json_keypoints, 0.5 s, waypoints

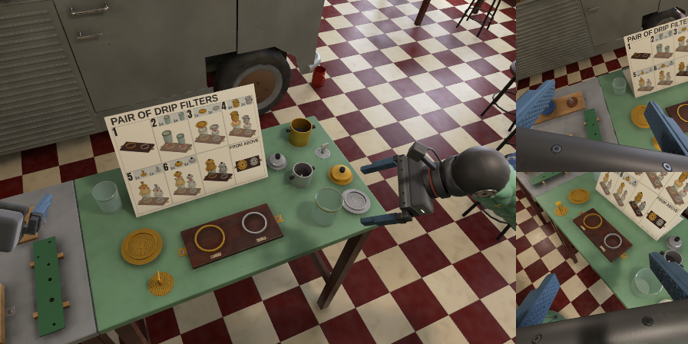R 554 -35 327, 37 65 -66, 92 -35 17, 110. L 576 597 473, 84 2 -54, -21 -91 -35, 110. Base. Camera 179 324 945, 60 -19 -78, -23 -97 5
{"right": {"points": [509.8, -112.9, 406.0, 494.6, -11.8, 315.6, 614.3, -57.3, 338.1]}, "left": {"points": [475.5, 594.8, 537.7, 562.8, 537.7, 449.7, 589.7, 656.4, 495.5]}, "base": [0.0, 0.0, 0.000]}

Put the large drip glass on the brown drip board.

{"right": {"points": [576.4, -126.9, 270.5, 592.3, -20.1, 189.0, 686.8, -101.6, 196.4]}, "left": {"points": [557.8, 616.9, 387.3, 634.3, 545.2, 300.0, 673.5, 664.7, 332.8]}, "base": [0.0, 0.2, 0.000]}
